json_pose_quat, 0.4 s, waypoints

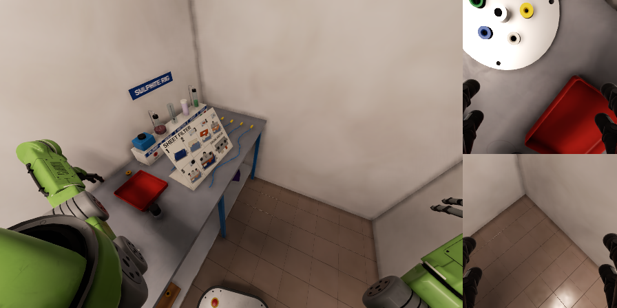R 425 -611 1120, 33 -47 -82, -82 -57 0, 126, tips 18 -74 147, 18 74 147, -18 74 147, -18 -74 147. L 345 696 970, 0 0 -100, 95 31 0, 125, tips 18 71 147, 18 -70 147, -18 -71 147, -18 70 147. Base. Camera 113 18 1581, 69 15 -70, 21 -98 0
{"right": {"position": [0.425, -0.611, 1.120], "rotation": [0.139, 0.846, -0.441, 0.266], "gripper": 0.126, "thumb": [0.018, -0.074, 0.147], "index": [0.018, 0.074, 0.147], "middle": [-0.018, 0.074, 0.147], "ring": [-0.018, -0.074, 0.147]}, "left": {"position": [0.345, 0.696, 0.970], "rotation": [0.002, 0.585, 0.811, 0.001], "gripper": 0.125, "thumb": [0.018, 0.071, 0.147], "index": [0.018, -0.070, 0.147], "middle": [-0.018, -0.071, 0.147], "ring": [-0.018, 0.070, 0.147]}, "base": [0.000, 0.000, 0.000]}

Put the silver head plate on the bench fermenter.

{"left": {"position": [0.244, 0.762, 0.906], "rotation": [-0.002, 0.652, 0.758, 0.001], "thumb": [0.018, 0.070, 0.147], "middle": [-0.018, -0.070, 0.147]}}
